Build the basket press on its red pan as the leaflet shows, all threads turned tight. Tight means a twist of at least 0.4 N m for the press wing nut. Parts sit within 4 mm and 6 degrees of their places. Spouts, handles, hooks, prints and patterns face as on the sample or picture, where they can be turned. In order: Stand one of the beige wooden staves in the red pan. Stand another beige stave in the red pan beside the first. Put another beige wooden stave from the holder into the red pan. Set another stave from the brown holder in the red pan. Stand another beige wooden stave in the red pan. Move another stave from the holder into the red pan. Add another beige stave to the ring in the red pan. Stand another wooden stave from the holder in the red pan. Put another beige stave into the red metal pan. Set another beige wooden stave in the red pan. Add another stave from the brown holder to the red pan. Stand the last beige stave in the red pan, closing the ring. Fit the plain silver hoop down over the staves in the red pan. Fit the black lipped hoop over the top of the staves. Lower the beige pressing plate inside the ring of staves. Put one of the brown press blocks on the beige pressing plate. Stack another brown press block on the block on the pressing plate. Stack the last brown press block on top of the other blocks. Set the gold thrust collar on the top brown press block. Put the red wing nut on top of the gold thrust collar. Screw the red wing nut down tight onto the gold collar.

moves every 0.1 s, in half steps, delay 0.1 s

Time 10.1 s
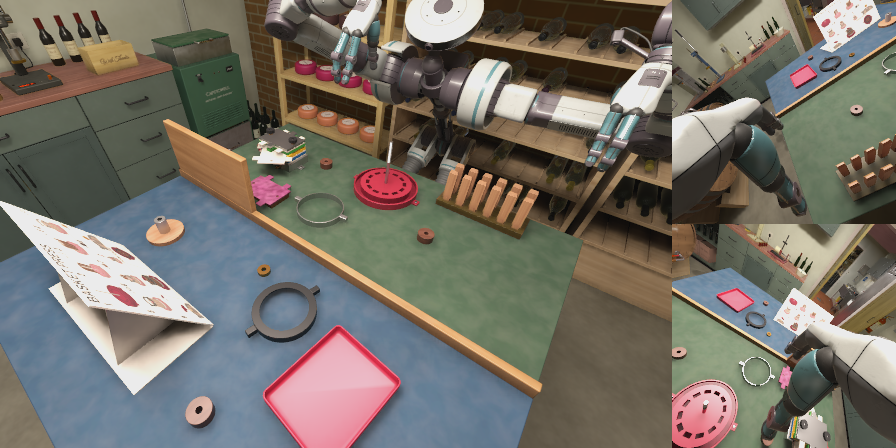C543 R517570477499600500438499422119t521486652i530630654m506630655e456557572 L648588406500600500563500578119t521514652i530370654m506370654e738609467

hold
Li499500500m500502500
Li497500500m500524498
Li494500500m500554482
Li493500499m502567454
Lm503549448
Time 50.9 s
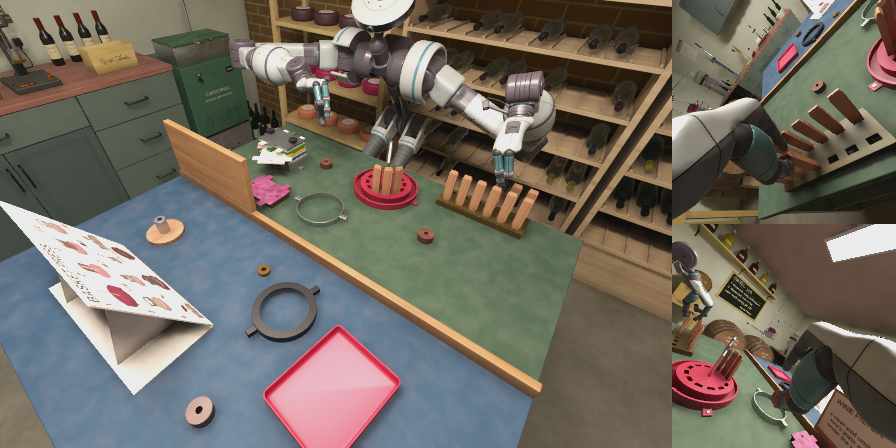C543 R493616506523570433523429434024t521527653i522589654m508554593e397606645 L623635441519596479553507585006t522460653i524423655m509445593e689656534

Lt500495500i501504500
Lt500496500i500504500
Lt500496500i500504500
L500500500t500498499i500501499
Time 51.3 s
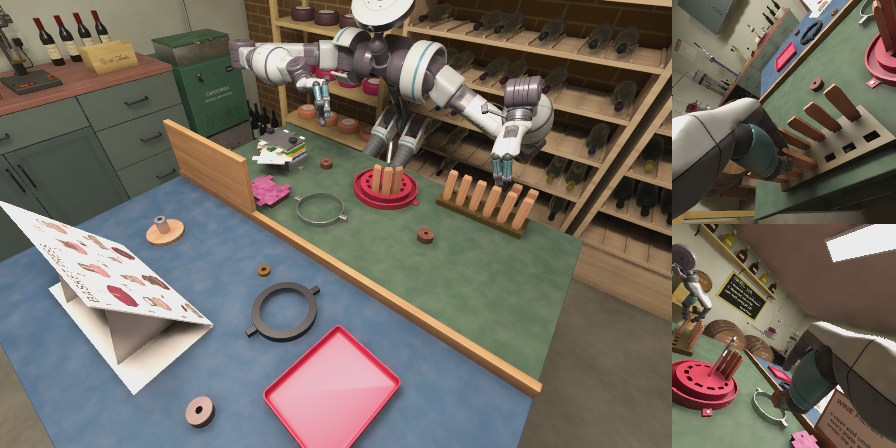C543 R493616506523570433523429434024t521527653i522589654m508554593e397606645 L623636441519596480553507584000t522456654i524427655m509445593e689657535

Lt500491497i501508497m500500498
Lt501485495i502514495m500501496
Lt502482494i503517494
Lt502483494m500500496
Li503517494m500500496
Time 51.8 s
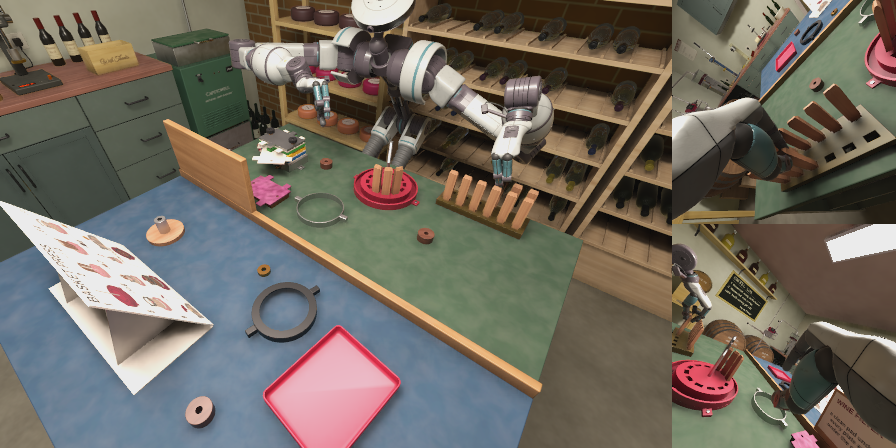C543 R493616506523570433523429434024t521527653i522589654m508554593e397606645 L623636441519596480553507584000t521454653i524428654m509446589e689657535

L500492500m500500496
L498474504500502500500m500500496
L490454512500508500500
L472440532500522500500m500500496
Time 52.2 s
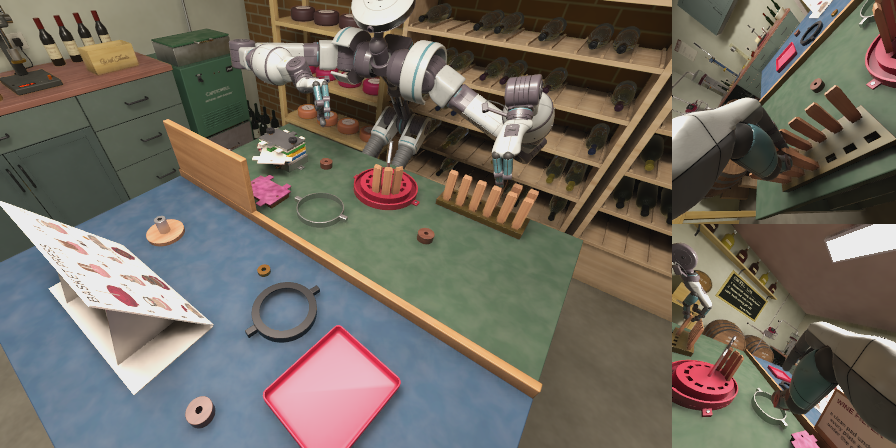C543 R493616506523570433523429434024t521527653i522589654m508554593e397606645 L623634442519596479553507584000t521454653i524428654m509446585e689656534

L454438554500538500500
L438450574500552500500m500500496
L428462582502560500500
L422468580502564502500m500499498
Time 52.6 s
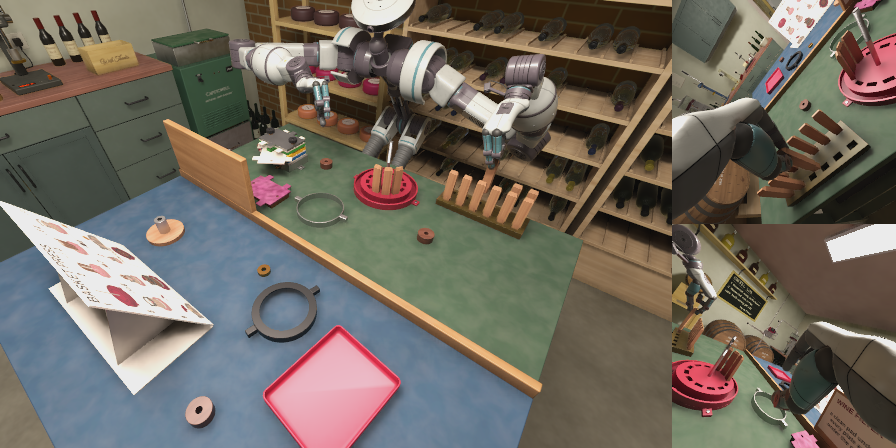C543 R493616506523570433523429434024t521527653i522589654m508554593e397606645 L612622454513596474576508565000t521454653i524428654m509446580e689651530

L418468570502566502500
L414468554502566500500
L408468536504566500500
L402468516504566502500
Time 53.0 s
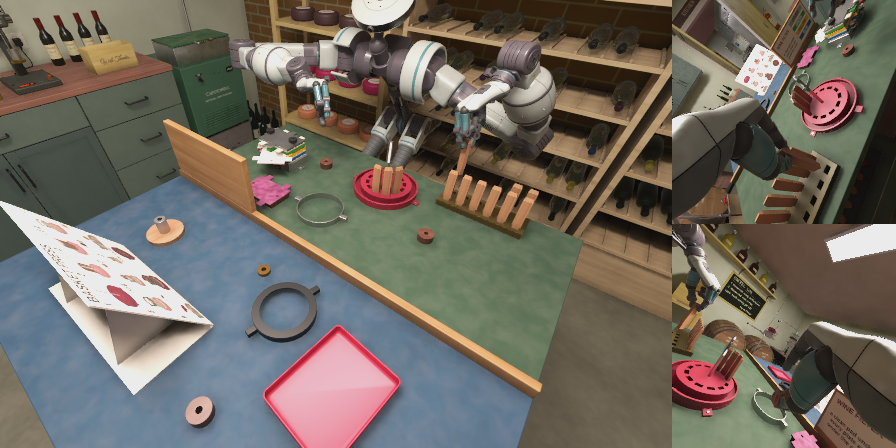C543 R493616506523570433523429434024t521527653i522589654m508554593e397606645 L595615467501596471597507524000t521454653i524428654m509445579e688641524

L402470500502562502500
L410472486502554502500
L420476480502548502500
L424478476502546502500
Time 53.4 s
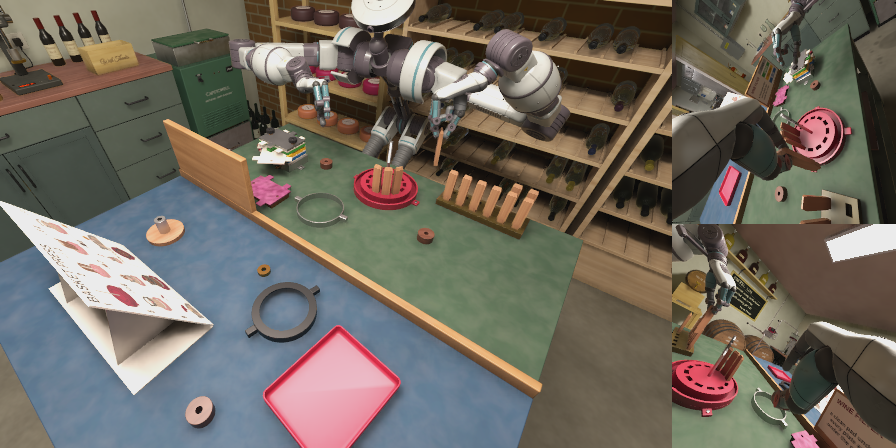C543 R493616506523570433523429434024t521527653i522589654m508554593e397606645 L575609467490596475598506484000t521454653i524428654m509445579e688612518

L426478476500544502500
L428478476500542502500
L440484480500534502500
L456490484500524502500
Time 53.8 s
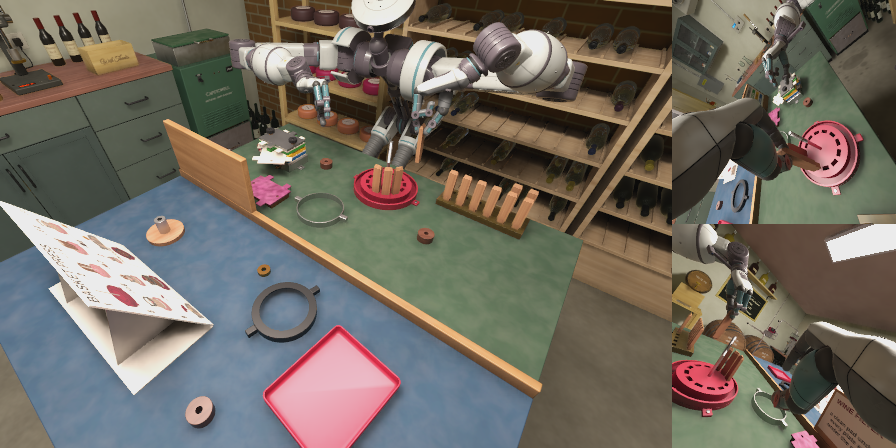C543 R493616506523570433523429434024t521527653i522589654m508554593e397606645 L560604462483596480589507455000t521454653i524428654m509445579e680581515

L478496490500512502500
L494498496
L502498500500500502500
hold
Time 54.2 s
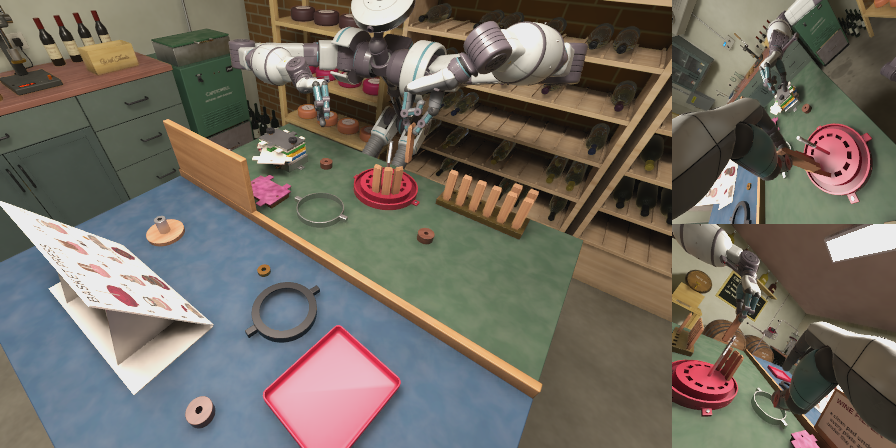C543 R493616506523570433523429434024t521527653i522589654m508554593e397606645 L556604461480596481585507448000t521454653i524428654m509445579e677577514

hold
hold
L500520498502498504500
L504544498504496510500
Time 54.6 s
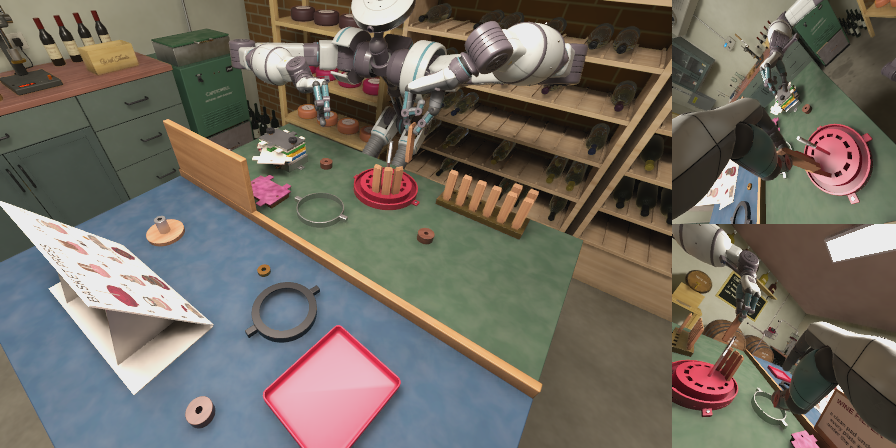C543 R493616506523570433523429434024t521527653i522589654m508554593e397606645 L556604461480596481585508448000t521454653i524428654m509445579e678578514

L504572498
L504588498
L500592500
L498582502
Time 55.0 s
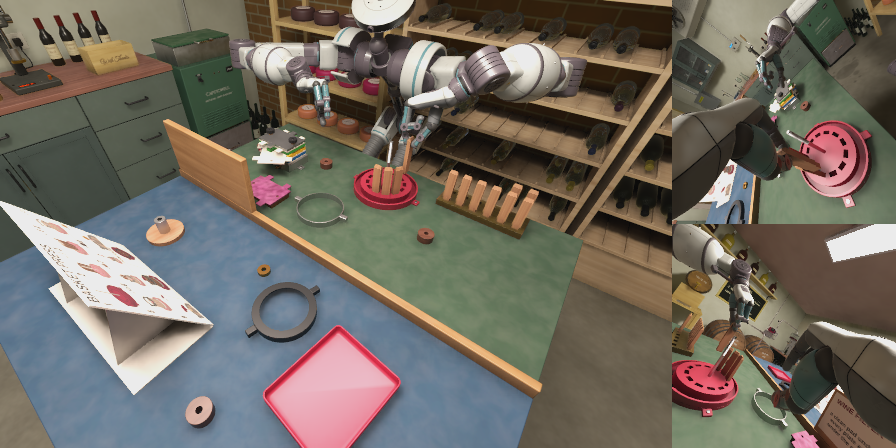C543 R493616506523570433523429434024t521527653i522589654m508554593e397606645 L557619461476596483586512450000t521454653i524428654m509445579e681590514

L498558502
L500538500
L500524500
L500518500
